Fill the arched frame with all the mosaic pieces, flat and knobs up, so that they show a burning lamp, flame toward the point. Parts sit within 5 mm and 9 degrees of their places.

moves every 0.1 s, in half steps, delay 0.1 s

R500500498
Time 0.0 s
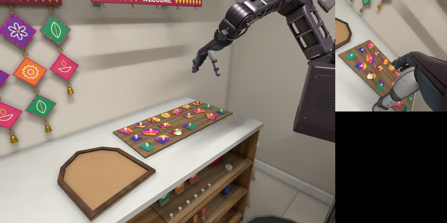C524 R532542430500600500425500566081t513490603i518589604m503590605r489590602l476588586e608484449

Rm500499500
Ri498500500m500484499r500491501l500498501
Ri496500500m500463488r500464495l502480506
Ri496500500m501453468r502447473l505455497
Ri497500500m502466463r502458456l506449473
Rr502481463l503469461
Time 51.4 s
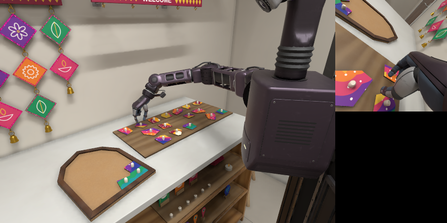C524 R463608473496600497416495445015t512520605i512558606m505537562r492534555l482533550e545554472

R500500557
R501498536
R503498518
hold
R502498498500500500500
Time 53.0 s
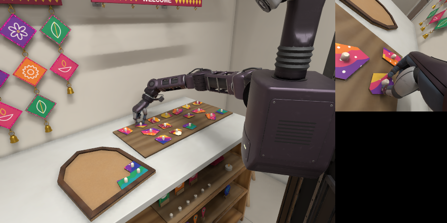C524 R460617481496600497417495445011t513523605i513556606m505537562r492534555l482533550e537560468

hold
hold
Rt500505500i500494500
hold
Rt500506500i501493500
Rt500506500i501493500
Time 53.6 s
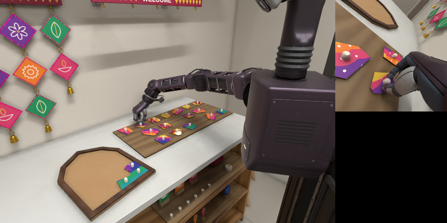C524 R460618481496600497416495445004t513527605i513551606m505537562r492534555l482533550e537560468

Rt500502499i500496499
Rt500503499i500496498
R502498498m500500499r500500499l500500499
R502492498i500498499
R502484498m500500498r500500498
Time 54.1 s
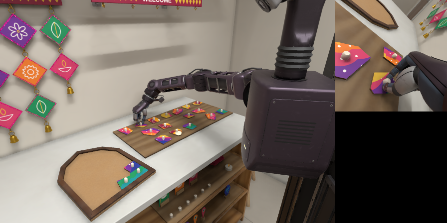C524 R460618481496600497416495445003t512527605i513549606m505537562r492534555l482533549e537560468

R502472498
R500464498
R500464498
R502470498
R502480498
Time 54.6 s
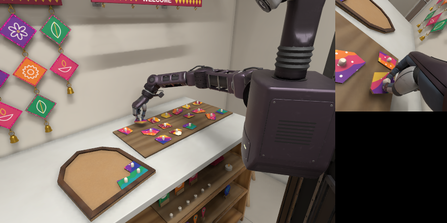C524 R460611481496600498416495445003t512527605i513549606m505537560r492534553l482533549e539557469

hold
hold
hold
R499498482500510500500e515490508
R499498464500522498500e528482514
R498498442502536498500e539476517
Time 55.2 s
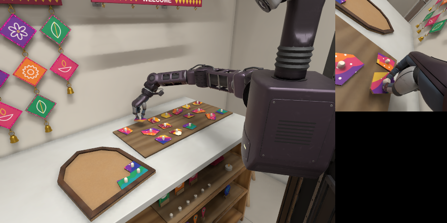C524 R460609480496600498415495447003t512527605i513549606m505537560r492534553l482533549e540556470

R496498428502546500500e535470515
R495498422500550500500
R496498420498550500500
R496498418498550500500
R496498416500550498500
